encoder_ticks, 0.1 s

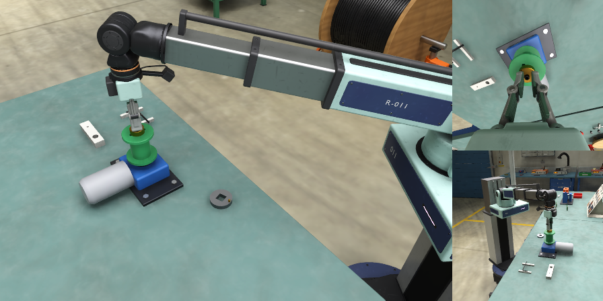R joints 10 100 148 152 0 -99 -23, 790 -129 184, 0 0 -100, -23 97 0, 15. Torso joints 655. Base. Camera 602 641 755, -3 -75 -66, -100 5 0
2161,3181,148,152,2051,916,1784,15,655,0,0,2048

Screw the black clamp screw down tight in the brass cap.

2161,3181,149,153,2051,914,1368,15,655,0,0,2048
